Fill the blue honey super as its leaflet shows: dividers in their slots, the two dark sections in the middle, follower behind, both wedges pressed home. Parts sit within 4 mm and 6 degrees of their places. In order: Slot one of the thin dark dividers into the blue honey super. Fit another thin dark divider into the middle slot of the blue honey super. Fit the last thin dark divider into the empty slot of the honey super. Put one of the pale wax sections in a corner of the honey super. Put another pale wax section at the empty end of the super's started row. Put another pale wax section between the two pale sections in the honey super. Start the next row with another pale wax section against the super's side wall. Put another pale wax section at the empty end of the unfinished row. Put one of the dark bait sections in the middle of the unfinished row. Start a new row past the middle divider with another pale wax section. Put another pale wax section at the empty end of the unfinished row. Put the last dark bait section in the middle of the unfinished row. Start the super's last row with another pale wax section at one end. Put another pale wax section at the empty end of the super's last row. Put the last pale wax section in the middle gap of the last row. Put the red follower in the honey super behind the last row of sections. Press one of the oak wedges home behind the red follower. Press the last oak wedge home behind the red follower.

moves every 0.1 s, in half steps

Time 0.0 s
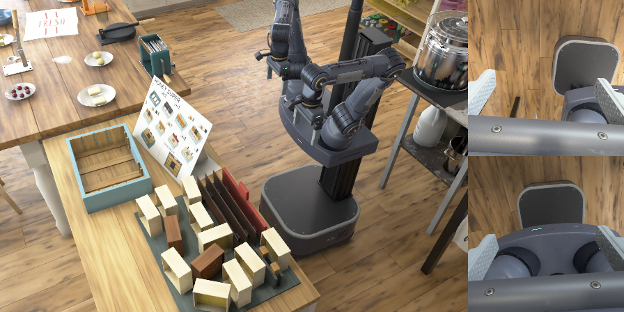C544 R548758615500600500460500592110e561702693 L567754538500600500460500592110e637704572

R502498502 L502498502
R500494502 L502494502
R500484502e500486500 L502484502e500486500
R503470504e500468502 L501468504e500468500
R503454504e500454502 L501454504e500454500
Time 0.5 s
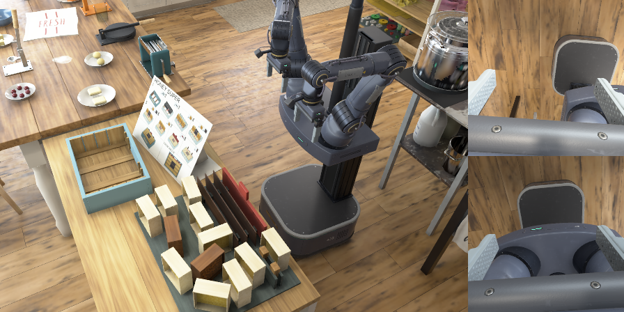C544 R548754616500600500460500592110e561699693 L567749538500600500460500592110e637701572

R503444504e500452500 L501444504e500452500
R500442502e500454500 L502442502e500454500
R502450502e500456500 L502448502e500456500
R502456502e500456500 L502456502e500456500
R502454502e500456500 L500454502e500456500
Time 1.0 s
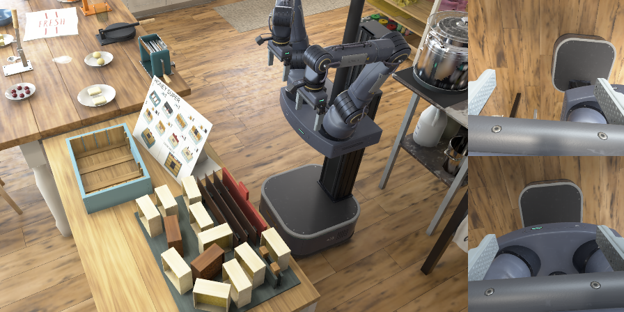C544 R548740615500600500460500592110e561687693 L567736538500600500460500592110e636689572

R500456502e500456500 L500456502e500456500
R501456504e500456500 L501454504e500456500
R501456504e500454500 L503454504e500456500
R503456504e500456500 L503456504e502456500
R502460502e500456500 L502462502e502456500
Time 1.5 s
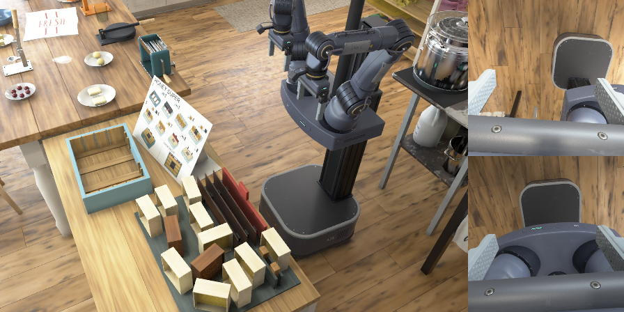C544 R548729616500600500460500592110e561676693 L567725538500600500460500592110e636678572

R502470502e500458500 L502470502e502458502
hold
hold
hold
hold
hold
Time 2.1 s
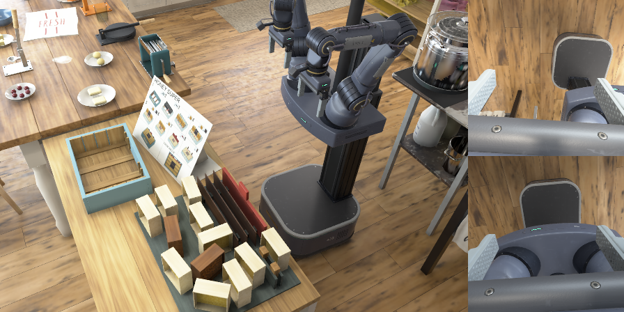C544 R548727615500600500460500592110e561671693 L567723538500600500460500592110e637673572

hold
B502500505
B506499512
L500498502 B510498522
B514497531
B518497541
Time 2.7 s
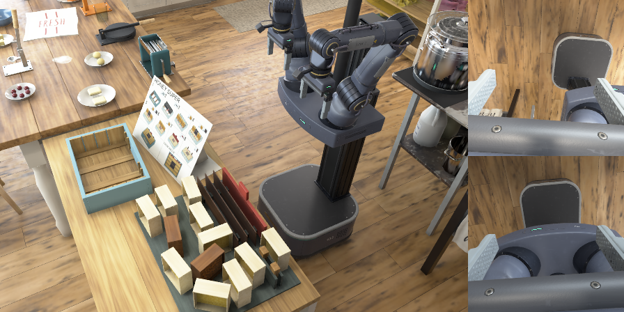C544 R547727611500600500455500589110e555671689 L570723535500600500455500589110e637673573

B522497550
B526497557
B529496563
B532496571
B534496577
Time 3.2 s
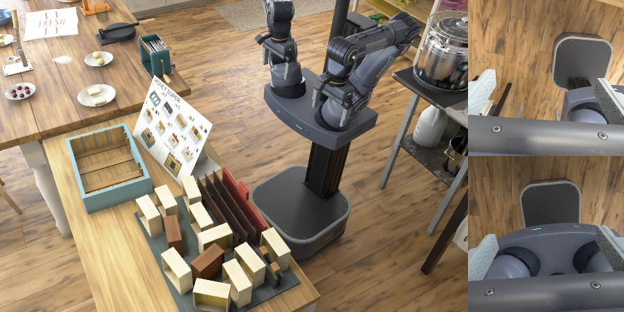C544 R543727593500600500437500578110e535671671 L582723523500600500437500578110e640673574

B536496579
B538495583
B538495585
B540496589
B539496587
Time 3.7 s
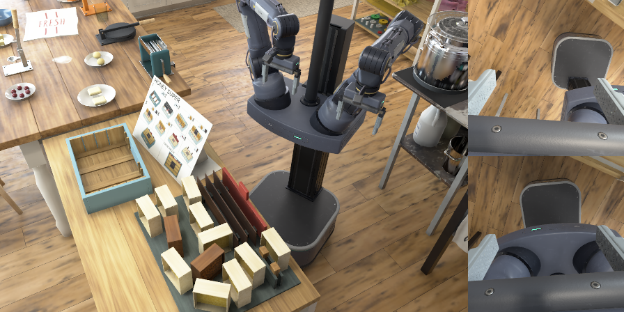C544 R545727567500600500417500556110e515671639 L602723512500600500417500556110e643673578

B539496586
B538495584
B537495581
B535496578
B533496573
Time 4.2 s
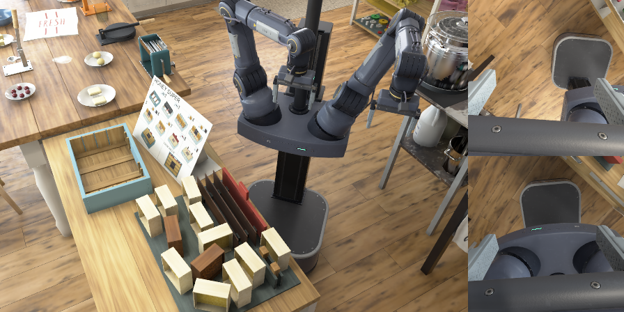C544 R555727543500600500404500529110e505671603 L626723506500600500404500529110e646673582

B529496566
B527496560
B523497552
B520497544
B516498535
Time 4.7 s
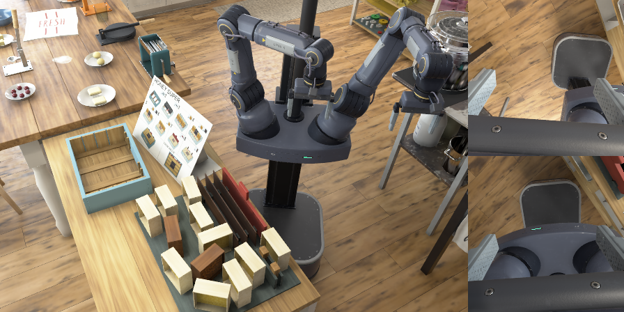C544 R566727528500600500400500509110e504671577 L642723507500600500400500509110e646673585

B512498525
B507499516
hold
hold
hold
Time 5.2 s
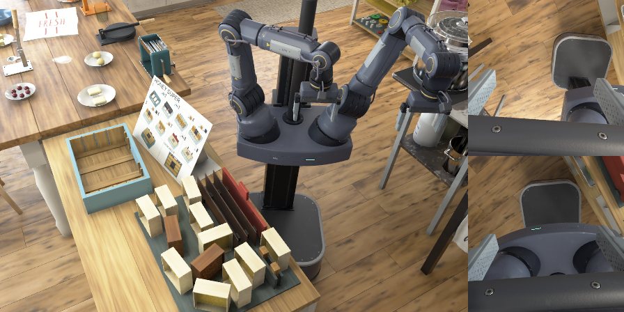C544 R569727525500600500400500504110e505671570 L647723508500600500400500504110e646673586

hold
hold
R488484500502498500500
R475476498504494501500
R456508494506490501500
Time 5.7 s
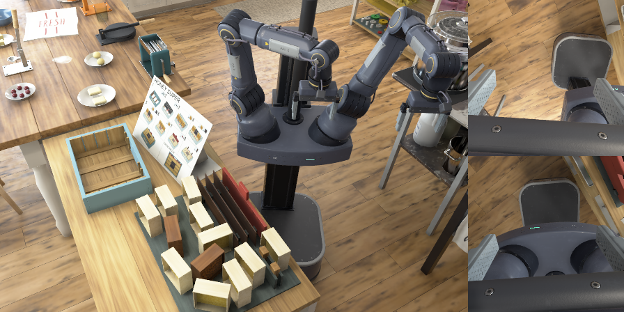C544 R568725525500600501400500503110e504671571 L647723508500600500400500504110e646673585

R441556488509486502500
R431584488511484502500
R428588487511484502460
R431586488509484502460
R430586486509484502460
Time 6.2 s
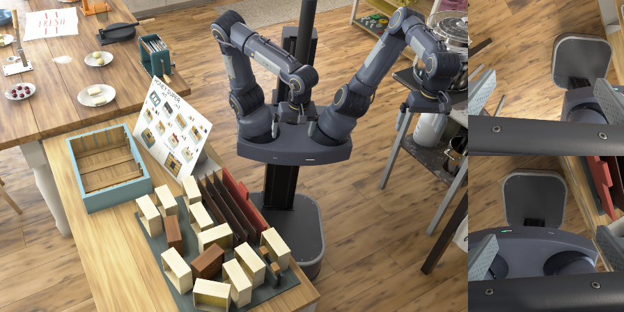C544 R551743521497599510401498489110e499672571 L646723508500600500400500504110e646673585

R431586488511484502500
R432586486511486502460
R433584488509486504460
R430586486509484504460
R432584486509484502460
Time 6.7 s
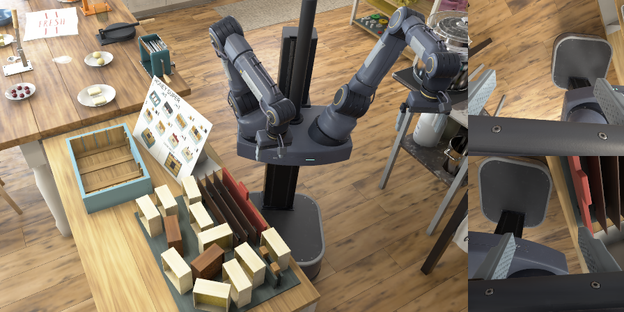C544 R533766517493598519403498475065e497674565 L646723508500600500400500504110e646673585

R432584486509484502460
R433584488509484502471
R430586486511484502500
R430588486511484502500
R432584486509484502500
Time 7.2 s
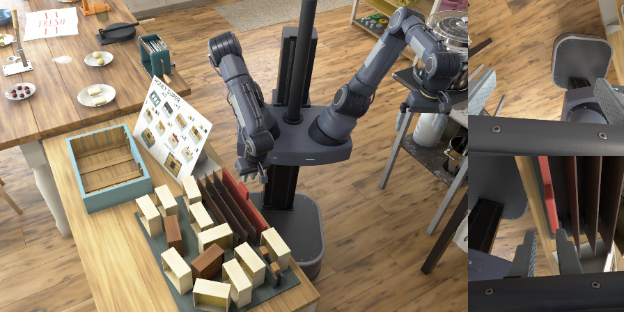C544 R516788513488596527408499462021e496680550 L646723508500600500400500504110e646673586

R439576487507486503500
R447568489507488503500
R464556494
R482542499502496502500
R494520501
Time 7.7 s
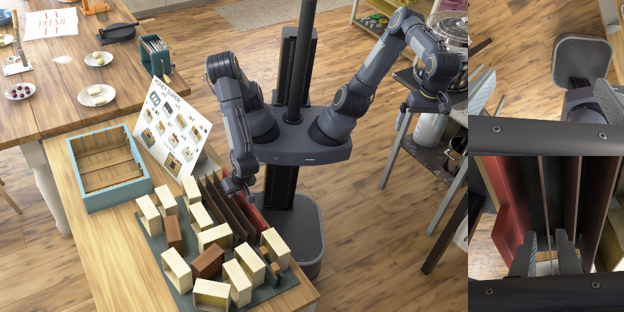C544 R505804511485594531411500454021e495688539 L646723508500600500400500504110e646673586

R498506500
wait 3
R500498502
R500496502
hold
R500498502
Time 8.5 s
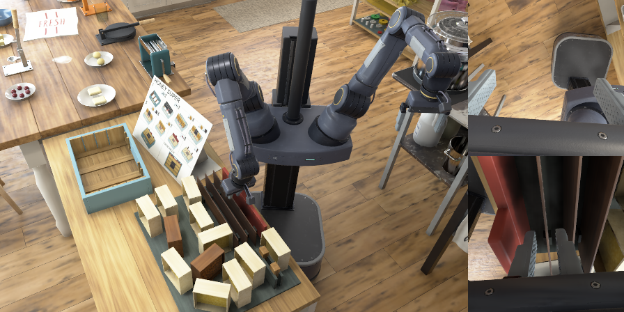C544 R504805511484594531411500454021e495689538 L646723508500600500400500504110e646673586

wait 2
R501510504
R503520504
R503530504
R500534502
R498530502
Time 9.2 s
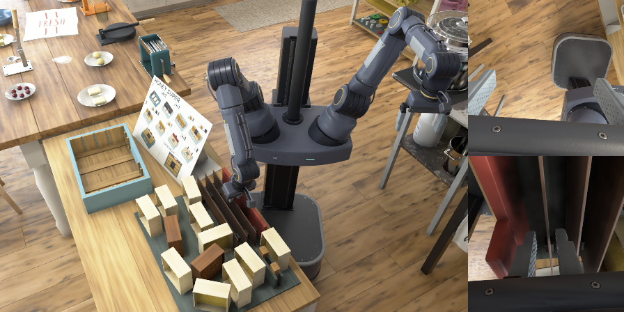C544 R505811511484594531411500453021e496691534 L646723508500600500400500504110e646673586

R498524502
R500512502
hold
hold
R500498502498500500479
hold
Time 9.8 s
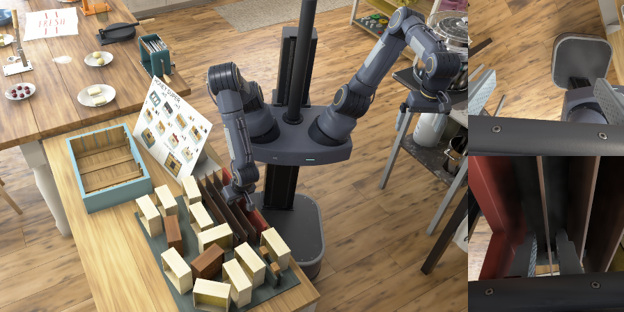C544 R505814511484594530411500454021e496693532 L646723508500600500400500504110e646673586

hold
hold
hold
hold
hold
hold
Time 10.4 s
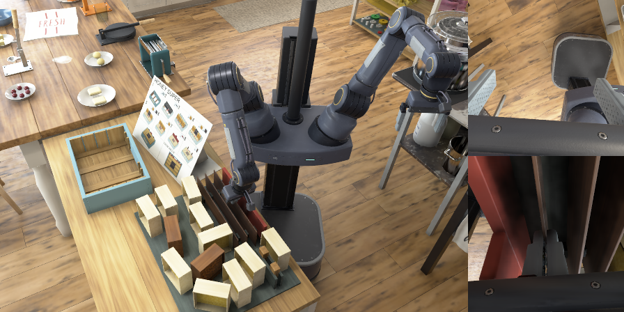C544 R505814511484594530411500454002e496693533 L646723508500600500400500504110e646673586

R498466502
R498432502
R494402503
R485392505
R462394505
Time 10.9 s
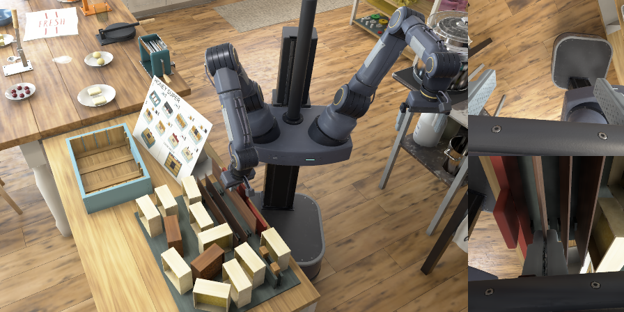C544 R503794512484594529411500453002e494684545 L646723508500600500400500504110e646673586

R441404509
R415428512502502500500
R397454513
R383476515
R383490515
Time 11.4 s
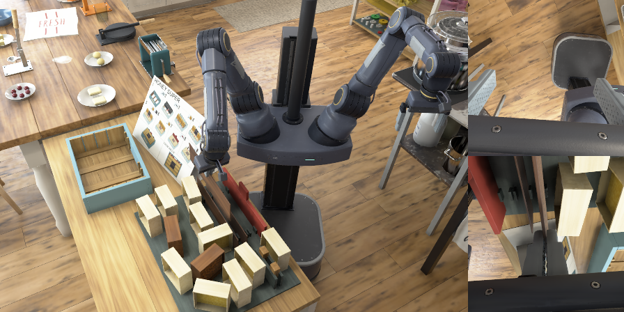C544 R479780515485594531411501454002e487679559 L646723508500600500400500504110e646673586

R381498516
R385498515500502502500
R381500518
R385500517
R386500521
